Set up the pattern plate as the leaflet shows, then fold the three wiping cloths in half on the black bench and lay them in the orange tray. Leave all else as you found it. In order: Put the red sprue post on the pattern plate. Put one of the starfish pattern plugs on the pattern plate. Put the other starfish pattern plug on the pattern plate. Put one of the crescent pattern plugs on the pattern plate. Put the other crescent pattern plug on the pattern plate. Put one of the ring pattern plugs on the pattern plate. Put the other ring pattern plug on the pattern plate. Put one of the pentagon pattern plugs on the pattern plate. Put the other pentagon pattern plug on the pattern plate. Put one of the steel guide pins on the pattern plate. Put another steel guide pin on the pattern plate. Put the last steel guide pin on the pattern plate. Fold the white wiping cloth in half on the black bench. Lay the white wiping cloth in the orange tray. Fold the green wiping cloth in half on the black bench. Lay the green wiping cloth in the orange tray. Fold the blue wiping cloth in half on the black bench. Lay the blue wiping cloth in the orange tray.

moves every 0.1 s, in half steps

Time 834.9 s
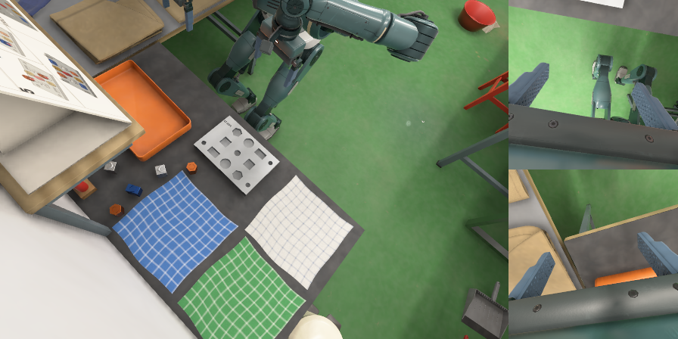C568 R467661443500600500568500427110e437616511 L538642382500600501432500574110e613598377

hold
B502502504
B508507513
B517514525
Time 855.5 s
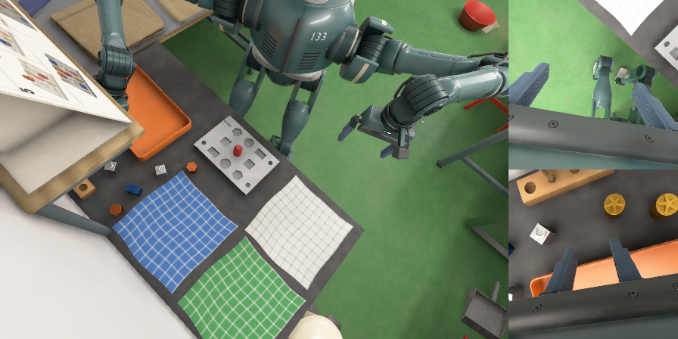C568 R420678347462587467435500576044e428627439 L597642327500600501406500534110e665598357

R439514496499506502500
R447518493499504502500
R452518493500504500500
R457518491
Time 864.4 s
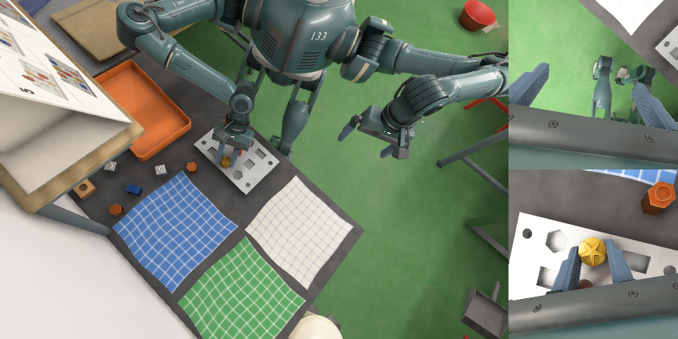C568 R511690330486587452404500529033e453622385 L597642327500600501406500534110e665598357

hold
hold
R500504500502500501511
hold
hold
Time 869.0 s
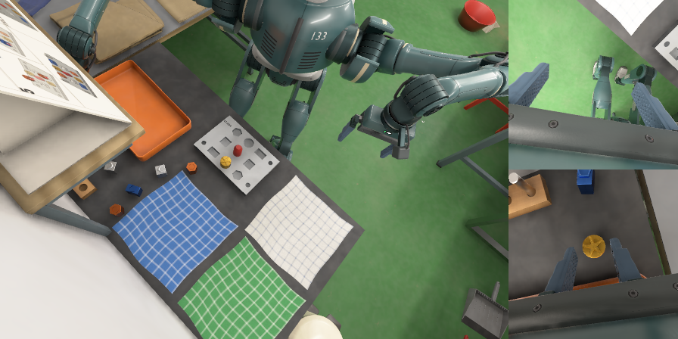C568 R394684363463587466432500573044e429633455 L597642327500600501406500534110e665598357

R498506499
R499514497
R497518496
R496520495
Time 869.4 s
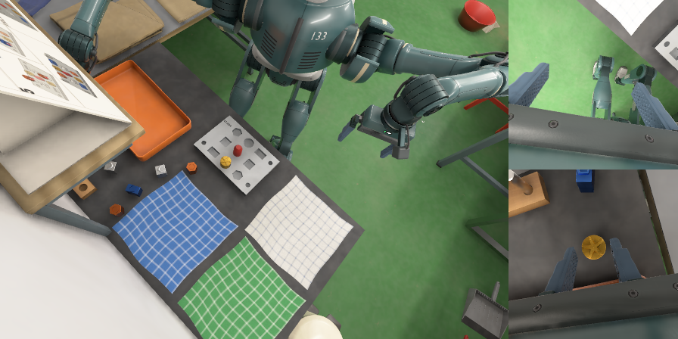C568 R394687362463587467432500574044e429633454 L597642327500600501406500534110e665598357

R497522496
R496522498
R496518498
R496514498
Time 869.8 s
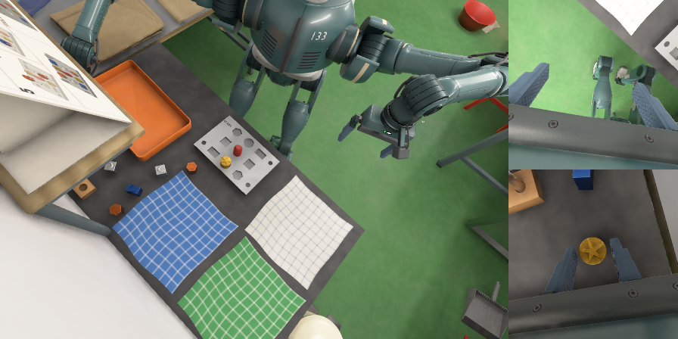C568 R393692362463587466432500573044e429634453 L597642327500600501406500534110e665598357

R498508499
hold
R501500498
hold
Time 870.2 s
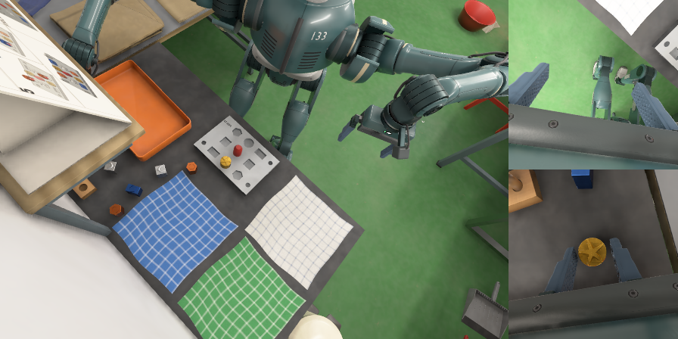C568 R393693361463587466432500573044e429634453 L597642327500600501406500534110e665598357

R500500500
R500500500500500500494
hold
R500500500500500500494
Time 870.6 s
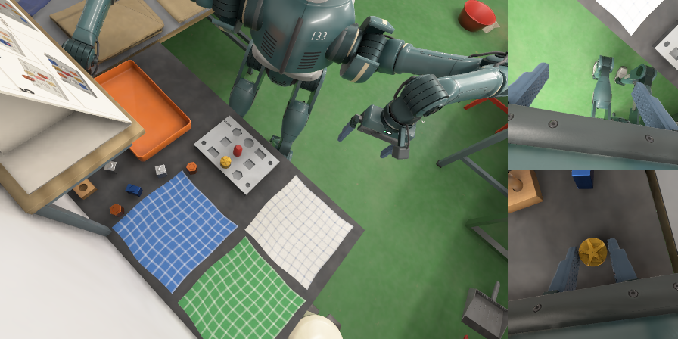C568 R393693361463587466432500574038e429634453 L597642327500600501406500534110e665598357

hold
R500500500500500500494
hold
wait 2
R500494500
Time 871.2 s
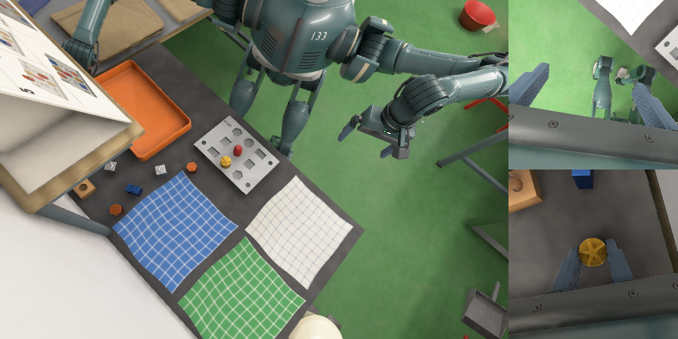C568 R393693361463587466432500574033e429634453 L597642327500600501406500534110e665598357

R500486500
R500470500
R502458501
R506450501
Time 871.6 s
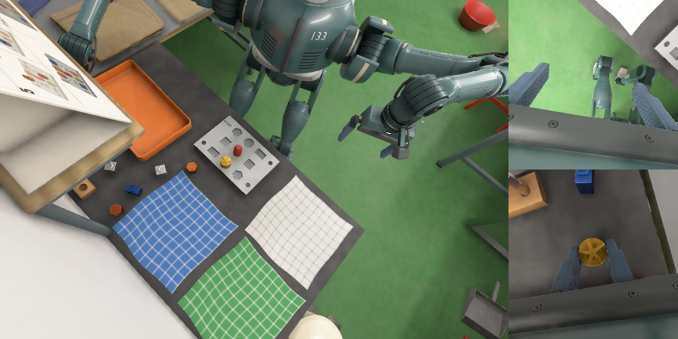C568 R393687362463587467432500574033e429633453 L597642327500600501406500534110e665598357

R514450498500498500500
R544464498500490500500
R576480496500484500500
R592490496500482500500
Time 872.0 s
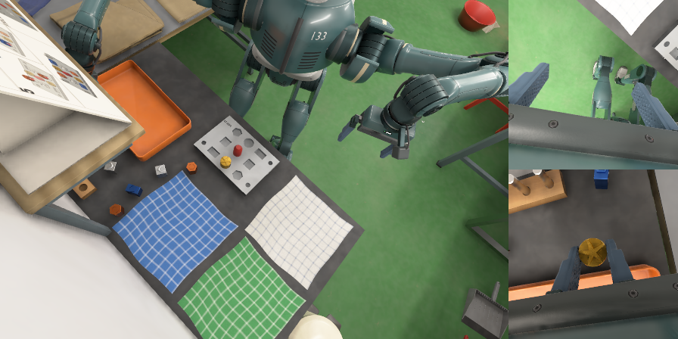C568 R403679361466587464427500569033e429633456 L597642327500600501406500534110e665598357

R597496496500480500500
R598498497500480500500
R600498498500480500500
R600498498500480500500
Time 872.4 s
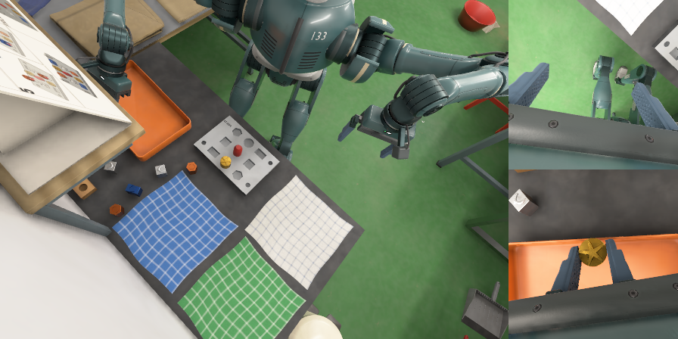C568 R425679361471587459418499557033e430634457 L597642327500600501406500534110e665598357

R599498495501480498500e498490490
R599498495499480497500e496486482 Le500496500
R601496496498480499500e498488477
R601496496500478500500e496484469
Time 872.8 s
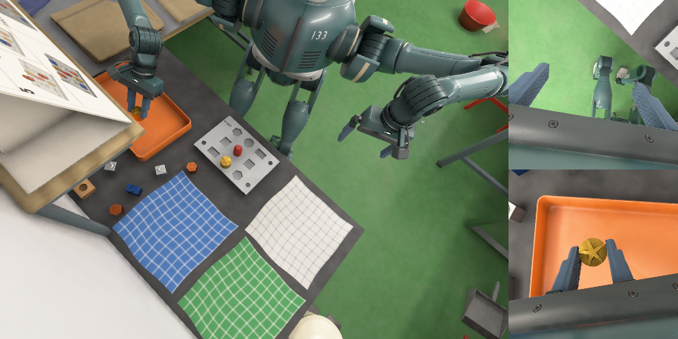C568 R447678360478586455410500544033e429631454 L597642327500600501406500533110e665598357

R599496495500478500500
R598496497500480500500
R600498498501480498500
R601498496501480498500
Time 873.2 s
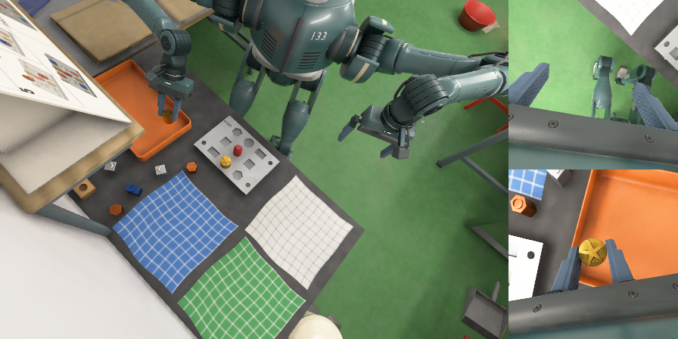C568 R469678359485587452404500529033e428627443 L597642327500600501406500534110e665598357

R601496496500480500500
R593496494500482500500e512466421
R556498495501488498500
R517498498
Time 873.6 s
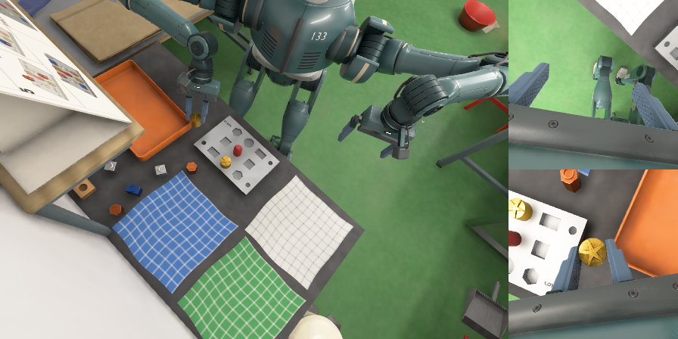C568 R487678359491587452401499517033e430621427 L597642327500600501406500534110e665598357

hold
hold
hold
R509498496499498502500
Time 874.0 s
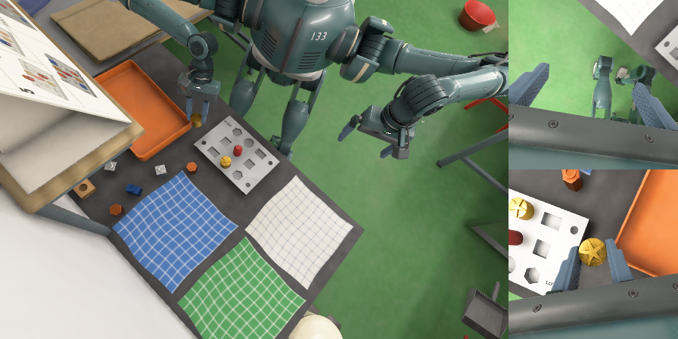C568 R487678358492587452401500516033e430621427 L597642327500600501406500534110e665598357

R522498491
R540496483498496499500
R555494477498492499500
R566494473500490500500e533474423
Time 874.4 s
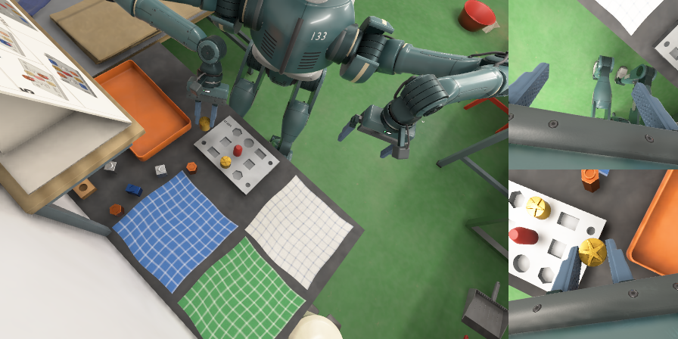C568 R495677355494587451401500513033e433618417 L597642327500600501406500534110e665598357

R573494472500490500500e542472418
R580496476498488499500e548480419
R585500483498486499500e552486421
R590504490498482499500e560492423
